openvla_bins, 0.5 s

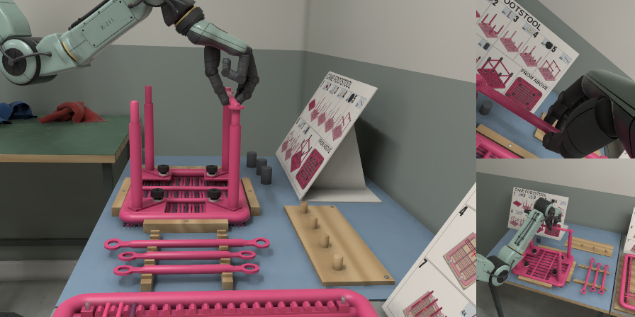R -13 -132 985, 9 96 27, 99 -10 4, 9, tips 20 42 149, 31 69 151, 8 70 149, -14 51 67. Base. Camera 372, 3 -96 -27

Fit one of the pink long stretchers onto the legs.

127 152 135 128 128 128 0 128 128 128 128 128 128 128 128 128 128 128 128 128 128 128
